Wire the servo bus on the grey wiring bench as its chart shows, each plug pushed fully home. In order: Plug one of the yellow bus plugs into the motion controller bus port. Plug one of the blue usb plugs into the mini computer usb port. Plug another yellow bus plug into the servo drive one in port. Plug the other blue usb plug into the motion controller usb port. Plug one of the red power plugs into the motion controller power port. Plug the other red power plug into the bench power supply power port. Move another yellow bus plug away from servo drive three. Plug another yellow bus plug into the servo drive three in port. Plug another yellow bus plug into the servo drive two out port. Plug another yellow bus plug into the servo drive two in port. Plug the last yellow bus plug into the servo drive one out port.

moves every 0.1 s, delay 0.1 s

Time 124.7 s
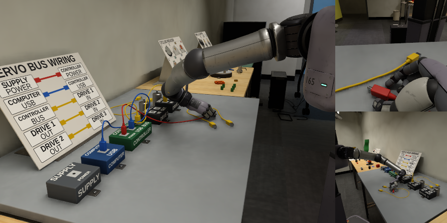C518 R543595528555568549567500425015t514520604i513559605m505537562r492534555e523533462

Ri499497501
Rt499504500i500496500
Rt499505500i500493500
Rt499505500
Ri500494500
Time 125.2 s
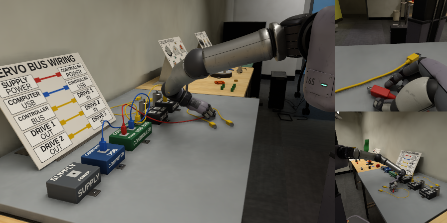C518 R543595528555568549567500425010t513523605i513555606m505537563r492534556e523533462

Rt499505500i500493500
Rt500505500i501493500
Rt499506499i501492499
Rt500506498i501492497r500500499
Rt501515494i503484493m500500497r500500498
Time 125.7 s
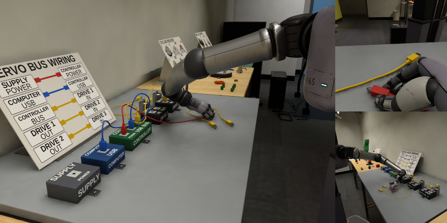C518 R543595528555568549567500425003t513527605i513549607m505537563r492534556e523533462

Rt502523490i505477488r500500497
Rt502525489i505475487
Rm500500497r500500498
Ri505476488r500500498
Rm500500497r500500498
hold
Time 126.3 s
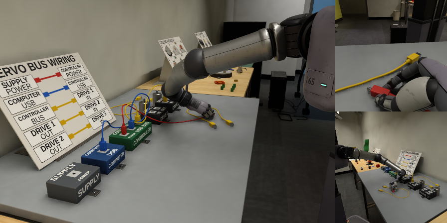C518 R543595528555568549567500425001t514528604i513547605m506537558r492534552e523533462

Rm500500497r500500498
hold
R500493499
R498482498t502524490m500500498r500501498
R496468497499500502500t501520492i504479491
R494456496497500506500t501513496i503486495m500501498
R493448496493500512500t500511497i502488496r500501499
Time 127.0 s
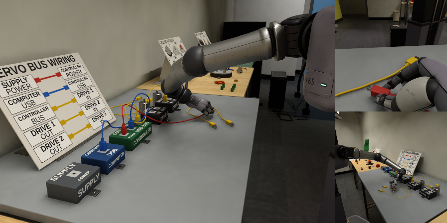C518 R542591528554569549567500425001t513528604i513548606m506537553r492535548e521530460

R491440496490499518500i502487495
R488436495487499523500r500501499
R483434495486500526500t502512496
R475436494486501528500
R468439493487501528500
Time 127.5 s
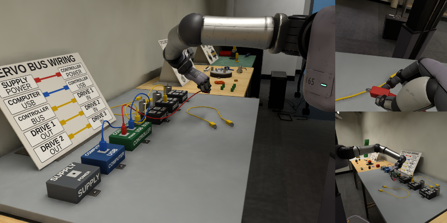C518 R537567526533587537566507426003t512527605i515548606m506538552r492536547e519506457

R461443493488502527500t503515495i501486494
R456447492489502527500t503517494i502484493
R452452492489503526500t503519493i502482492e521461516
R449456491490503526500t503521492i502480491
R447459489490504526500t504523491i499477489
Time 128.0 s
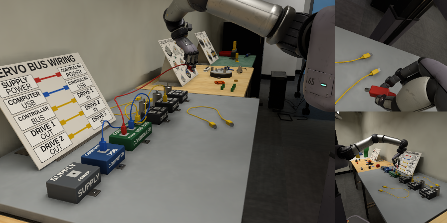C518 R516542522493598519558520421001t512528604i520547606m506538552r492536547e527481463

R446461487491505525500t506523491i499476488
R445463483492506524500t507523490i502476488
R445466479493507523500i504477489
R444469474493507523500
R445472468493508522500
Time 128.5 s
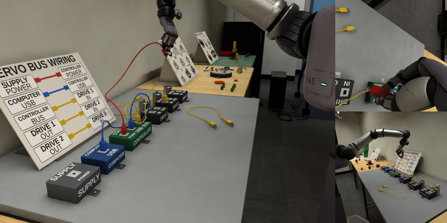C518 R492526515460591509543528414002t515528604i513547606m506538552r492536547e532474466

R447476462494508521500
R449481456494509519500t500522491
R452486451494510518500
R455491446494511517500
R459495443495511515500
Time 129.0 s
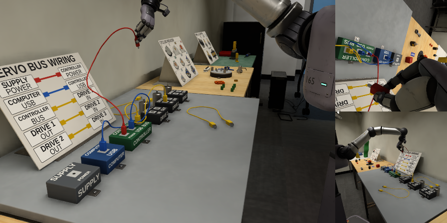C518 R471518501439579508525529408001t518529604i513548606m506538552r492536547e533470459

R463499440495511514500
R466502437495511512500t498522491i505476488
R470505435495511511500
R473508434495511509500t497520493i504478490
R477510433495511508500t498518494i504480491
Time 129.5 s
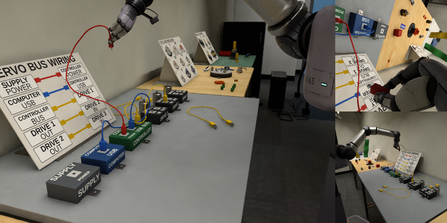C518 R454517476426566514504525403002t517529604i513548606m506538552r492536547e534466440

R480512432495511507500t497511497i502486495e511500457
R484515432495511506500i502488495e515496466
R487517431494511504500e517492477
R490518431494510502500t501513496i503487495e516490486
R492519431494509501500t502516495i503485494e513491492
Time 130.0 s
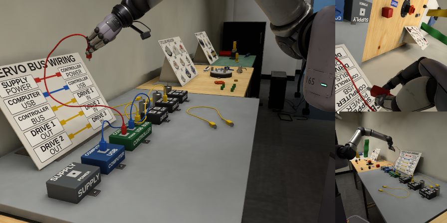C518 R444523445423560522484516403003t513527605i513548606m506538552r492536547e540464422

R493521432494508500500t502518494i503482493e507493498
R494525433494508499500t503520492i502480491e501497502
R495528434494507497500t503522491i503478490e495502505
R498533438494506496500t504524490i505477488e490509504
R501539443494505495500t503523490e486516498
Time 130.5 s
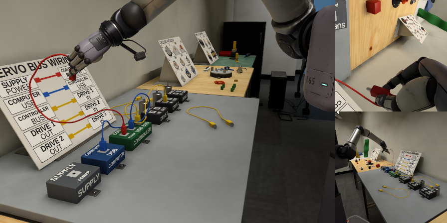C518 R442533419426562526474508404002t513528605i514548606m506538552r492536547e541463422

R505546452493505495500i504476488e484522492
R509555462493504494500t502517494i503483493e482527489
R510560473494503494500t501511497i502489496e481530489
R510562482495501495500e480533490
R507557489497500496500i500488495e481533494
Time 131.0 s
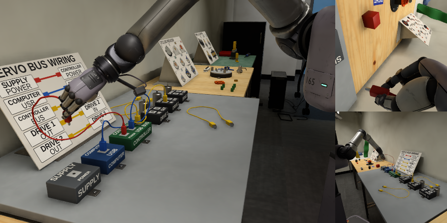C518 R444556399434571524467502406003t513527605i515548606m506538552r492536547e533475418

R505550494t502512496e484531495
R503535497e489524496
R502519499e494514497
Re498506498
hold
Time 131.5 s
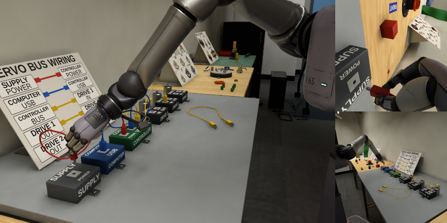C518 R445573397436573523467501406003t514527605i514548606m506538552r492536547e528484417

hold
hold
hold
R500501499499500501500
R500504499499500502500e498506498
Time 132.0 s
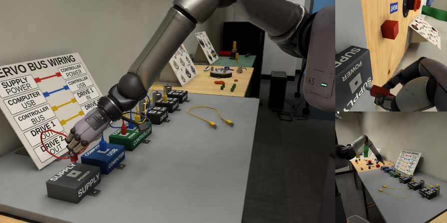C518 R445573397436573523467501406003t514527605i514548606m506538552r492536547e528484417

R500506499499500503500e498507498
R500507499499500503500e498507498
R500506499499500503500e498507498
R500506499499501503500e498507498
R500506499499501503500e497507500
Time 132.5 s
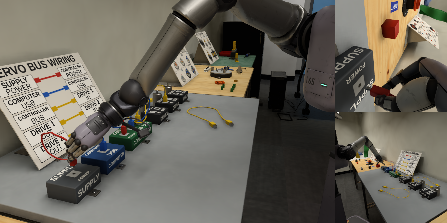C518 R445576396433571522467498406003t514527605i514547606m506538552r492536547e528487416

R501507499e496506503
R501506500t503512496
R501506500
R501506500e496505505
R501506501e496505505
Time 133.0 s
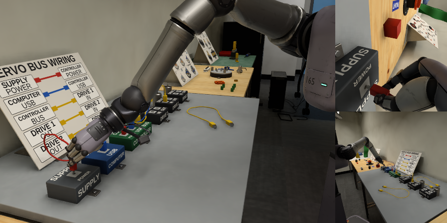C518 R444579396432570522466496406003t516527605i514548606m506538552r492536547e526489417

R502505501e497504504
Rt501514496i501487495e498503501
R501504500t502516495i502485494
Rt502518494i503483493
Rt503520493i504480492
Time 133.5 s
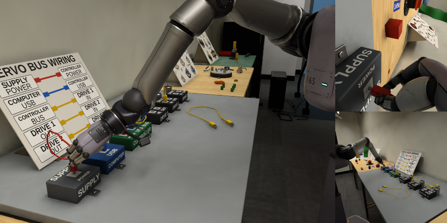C518 R445580397432570521467496406003t514528605i514548606m506538552r492536547e525490418

Rt503522491i503478489
R501503501t504523491i503475488
Ri505476488
hold
hold
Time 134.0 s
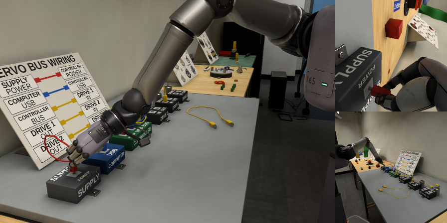C518 R445580397432570521467496406002t514528605i513547606m506538552r492536547e525490418

hold
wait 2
R501505501
R502508502t505532484i507469481
R502510503t506534482i508467479
R502512504t505534481i508466478
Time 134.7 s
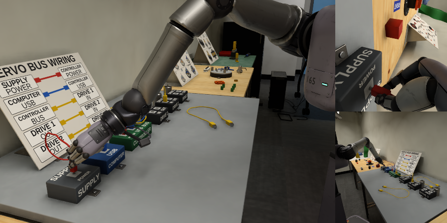C518 R445581397431570521467496406002t514528605i513547606m506538552r492536547e525491418

R501513504
R501515504
R501514504501500498500t506533482
R501512505t504533482
R502509504
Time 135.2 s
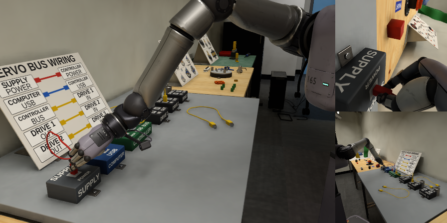C518 R445582397431569521467495406001t513530604i513549606m506538552r492536547e525492418

R501508502
R500505501
R500503500
R500501500
R501499500
